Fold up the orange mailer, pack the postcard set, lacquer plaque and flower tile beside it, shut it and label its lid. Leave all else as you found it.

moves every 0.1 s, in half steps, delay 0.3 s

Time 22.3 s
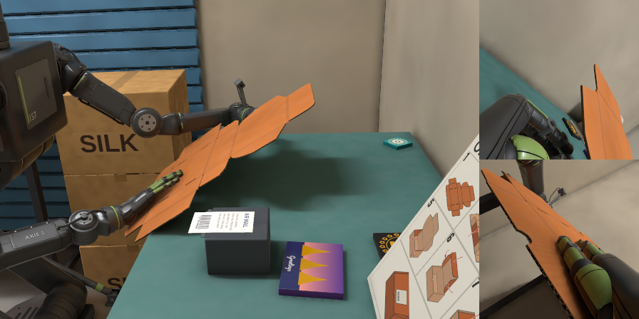C522 R451647531579557525533428561030t557603574i527643596m504654601r482645597l460623585e345630460 L514605573483496401402510516000t514459624i521449625m504451625r488449622l472447609e426611607

R507512497496502509500t502499501m501498503r500500501 L482430497497500422500t502495498i500504498
R503510496495504513500t503499501 L478440500500504425500t503486494i499509496m501503498
R498508498496504520500t502499501i501496505m502497504l501497503 L472466499506508436500t504478490i499513494m501506497
R492504498498502530500t498501500r500495505l501497503e570448424 L468490498513512445500t504473487i498516493m501507496
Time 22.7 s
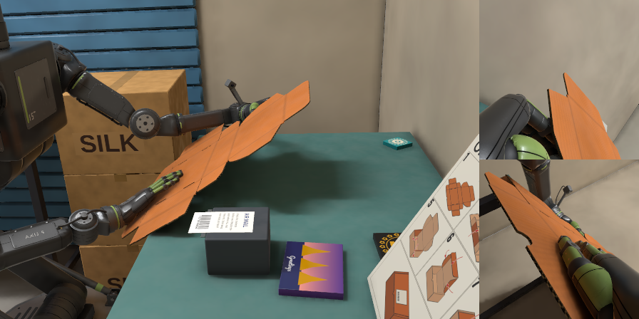C522 R451647531577559526534428561031t557603574i526644596m503654601r483646596l460623585e346629458 L510592569483504402419557516000t514458624i521449625m504450625r488449622l472447609e428608604

R486500497499502545500i501497503l500498502e598424407 L467504493515516452500t505474486i498517492
R482496497501504557500i501497503r500496504l500499500e613410412 L465510489522518451500t504476487i496515493
R481490494499504567500t501500500r499496504l499499501e618404427 L460514486532518441500m500508496e508486522
R485484493498502575500t501500500i500502497r498495506l499498502 L454512485540518432500t505480489i499515493m500508496e498502532
